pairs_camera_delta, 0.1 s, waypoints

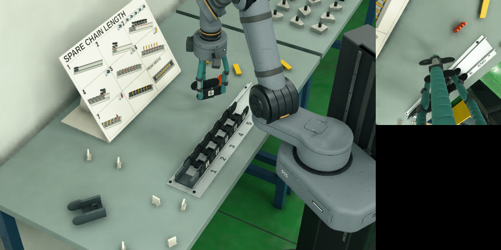R 67 -117 1910, 0 74 67, 61 -53 59, 75. Base. Camera 1272, 0 -74 -67

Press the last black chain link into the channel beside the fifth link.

position x=+1 y=+0 z=+1 rotation rx=+0.2 ry=+0.2 rz=+0.2 grip=-9 | base forward=+38 left=+21 turn_left=-8.8
